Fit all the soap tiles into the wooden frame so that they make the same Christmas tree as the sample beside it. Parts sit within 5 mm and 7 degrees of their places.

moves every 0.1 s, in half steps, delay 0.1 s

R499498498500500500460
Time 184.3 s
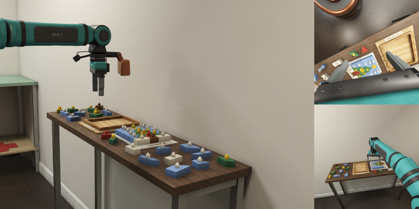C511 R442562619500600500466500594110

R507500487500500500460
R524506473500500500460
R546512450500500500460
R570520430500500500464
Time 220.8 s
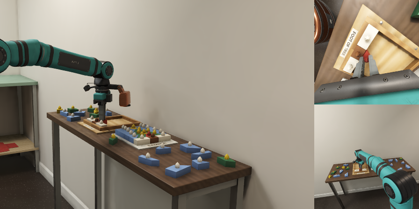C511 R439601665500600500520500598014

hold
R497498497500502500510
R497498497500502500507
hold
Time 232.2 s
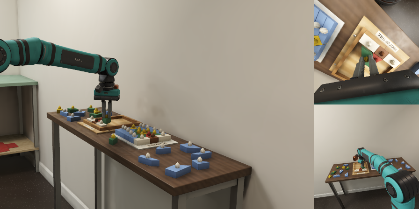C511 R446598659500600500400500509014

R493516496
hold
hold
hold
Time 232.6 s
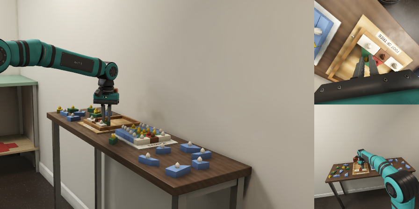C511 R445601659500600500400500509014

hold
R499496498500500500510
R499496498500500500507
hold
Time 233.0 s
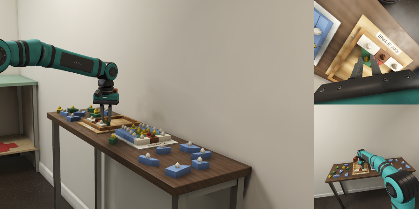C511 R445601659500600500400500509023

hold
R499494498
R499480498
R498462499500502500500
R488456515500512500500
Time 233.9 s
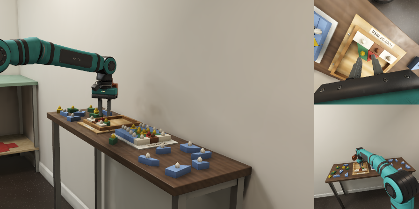C511 R441595666500600500402500522028

R411484623502574501500
R408486629502578501500
R407488631502580501500
R407492633500580500500
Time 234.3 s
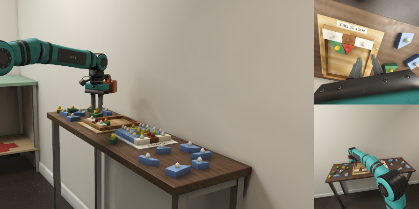C511 R429593682500600500415500553028

R406496635500580500500
R405498634500580500500
R405500634502580501500
R405504634502580501500
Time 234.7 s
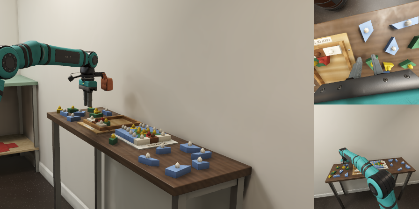C511 R413592706500600500450500587028

R407506633502580501500
R410510629500576500500
R414510622500572500500
R425508602500562500500
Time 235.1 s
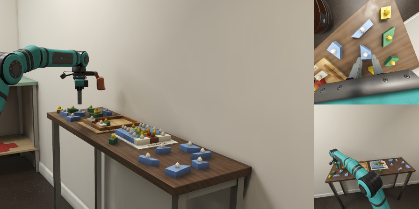C511 R399594726500600500490500599028

R441506582502550501500
R462502550502532501500
hold
hold
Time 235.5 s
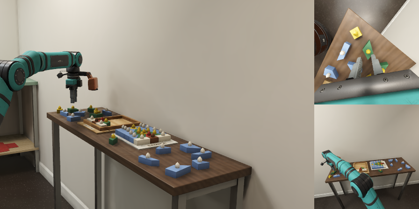C511 R390595739500600500516500599028

hold
hold
hold
R499518498
R499538498
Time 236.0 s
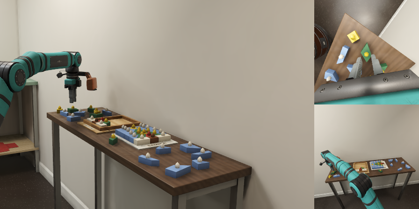C511 R389595740500600500517500599028

R499548498
R499540498
R499524498
R499512498
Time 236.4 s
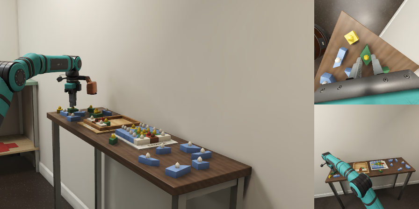C511 R389602740500600500517500599028

R499504498
hold
hold
R499498498500500500479
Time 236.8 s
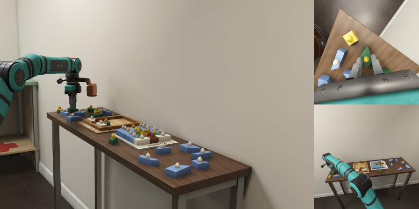C511 R389604740500600500517500599028

hold
hold
R499496498
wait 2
R499492498
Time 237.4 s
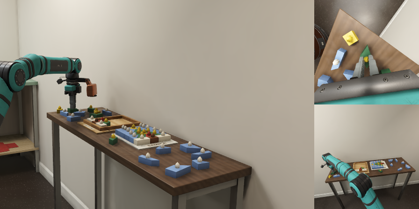C511 R389604740500600500517500599014

R499478498
R501458496
R511436480
R525422459
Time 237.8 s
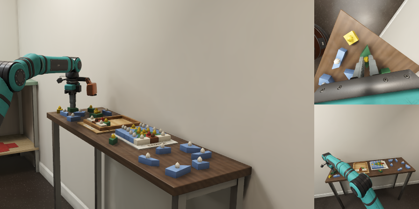C511 R389600740500600500517500599014

R545422431
R562430407
R575450388
R583468375
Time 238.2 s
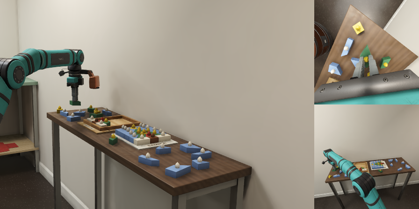C511 R396590730500600500517500599014

R588480370
R589488366498498499500
R589492366
R589498366
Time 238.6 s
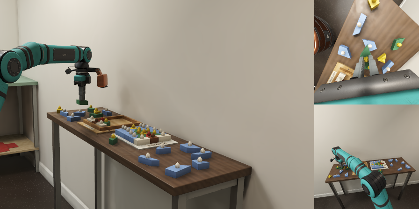C511 R410587710499600500517500599014

R589500366
R589504368
R586506372
R582508379
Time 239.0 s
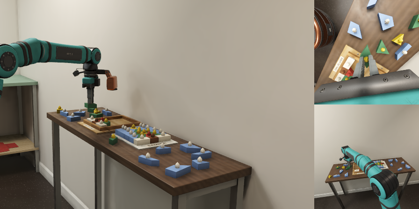C511 R423587693499600500516500599014

R569508396
R553506417
R533502447
hold
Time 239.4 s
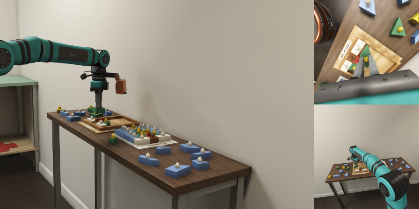C511 R435589675499600500516500599014

hold
hold
hold
R501516498
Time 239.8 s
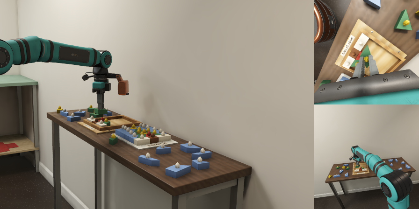C511 R437589673500600500516500599014

R501534498502502499500
R501548498
R499550498
R497544495
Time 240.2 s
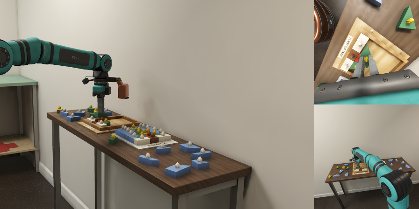C511 R437595673500600500517500599014

R495538495
R495526495
R496514493
R495506495
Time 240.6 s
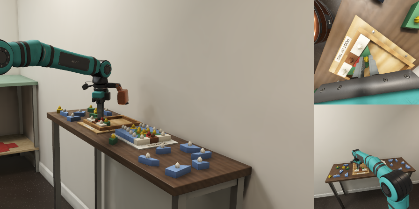C511 R437601672500600501517499599014

R497500495
hold
hold
R499496498500500500510
R499496498500500500507
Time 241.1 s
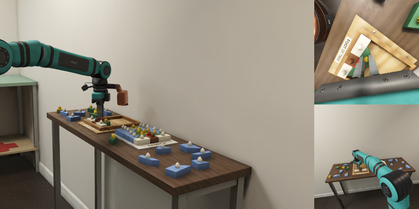C511 R436601672500600501517499599015

hold
hold
R499494498
R499478498
R503462495
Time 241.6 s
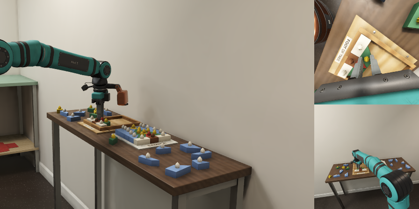C511 R436601672500600501517499599021

R514456479
R530462456500500500507
R552472427500502500500
R572480401500504500500
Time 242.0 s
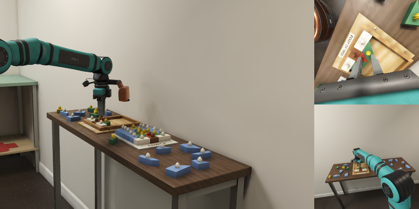C511 R440595667500600501517499599028

R586484380
R593488367500506500500
R598488363
R599490359500506500500
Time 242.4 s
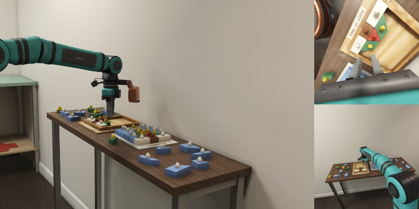C511 R454593648500600501520499598028

R599490359
R599492359498504499500
R601492359498504499500
R602494357498506499500
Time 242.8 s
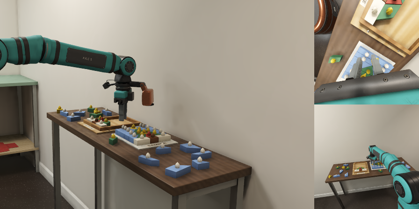C511 R468593630500600501522499598028

R602494357
R600494357499506498500
R601494359
R601496359498506499500
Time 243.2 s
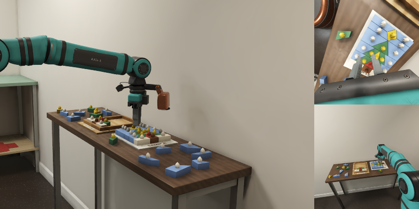C511 R484592608500600501525499597028

R601500359
R601502359498506499500
R601500359
R599502359499506498500
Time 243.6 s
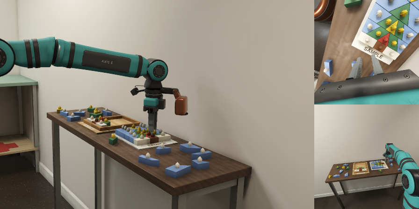C511 R502592584499600500528500596028

R601504359
R599504359500506500500
R601506359
R599506361498506499500
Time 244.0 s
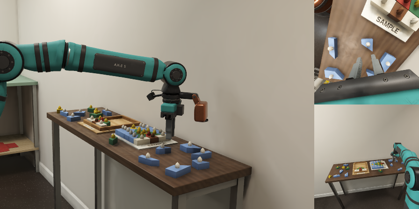C511 R518593563499600501530499595028

R598506365
R592506373498504499500
R578504392498504499500
R560504414
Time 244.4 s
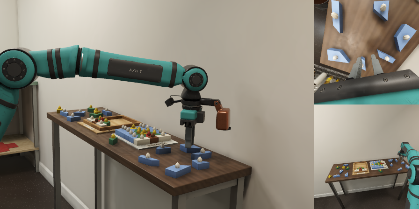C511 R533595543499600500532500595028

R537500448
R518500472
hold
hold
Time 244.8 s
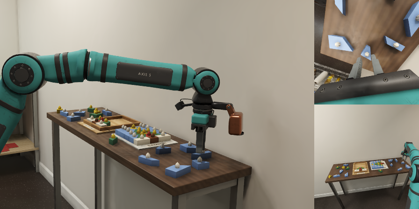C511 R538595536499600500533500594028

hold
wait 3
R497496503
R497496505
hold
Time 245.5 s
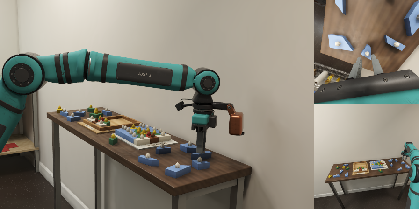C511 R538595536500600500533500594028

hold
hold
hold
R497520503502502499500
R495540503
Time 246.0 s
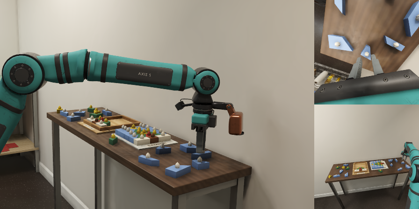C511 R538595536500600500533500594028

R495548503
R497542503
R498526501
R498514501
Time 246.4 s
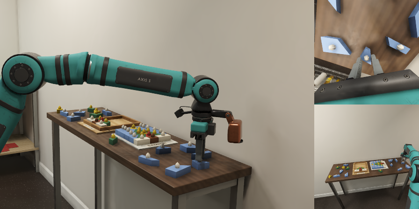C511 R538603537500600501534499594028

hold
R498500501500500500479
hold
hold
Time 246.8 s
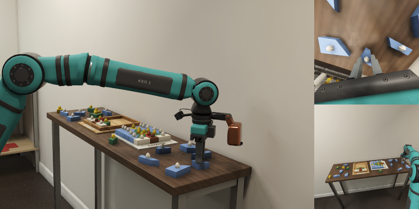C511 R538604537500600501534499594014

hold
R498494499
R498480499
R495460503
R485438519501492498500
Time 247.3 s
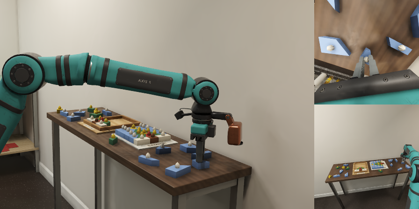C511 R538602537500600501534499594014

R469424539501484498500
R449424567498472499500
R432434592498462499500
R419454611500454500500
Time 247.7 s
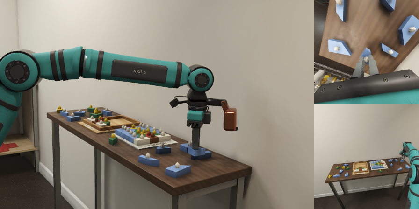C511 R532591545500600500522500597014

R410468623500450500500
R404480628502448501500
R404486630500446500500
R403490632502446501500
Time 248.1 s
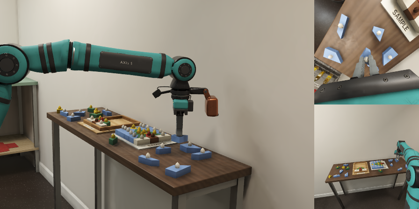C511 R518587564500600500495500600014

R403490632500446500500
R403492632502446501500
R403494632502446501500
R404496630502446501500
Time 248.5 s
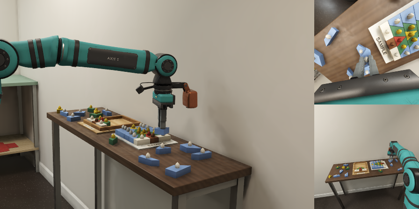C511 R503586584500600500466500594014

R404496630500446500500
R404498630500446500500
R403500632500446500500
R404500630502446501500
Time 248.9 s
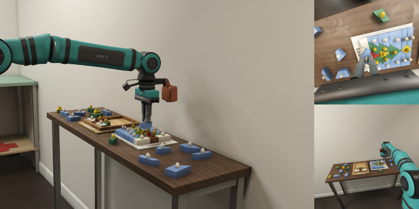C511 R488586604501600500440501580014

R404502630502446501500
R404504630502446501500
R404506630502446501500
R404506630502446501500
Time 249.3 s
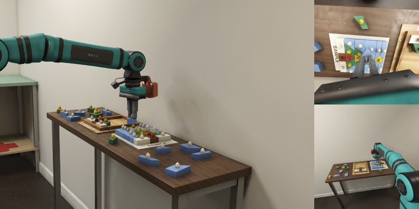C511 R474587625501600500420501560014

R404506630502446501500
R407506626500448500500
R412506620500450500500
R426504600499458502500
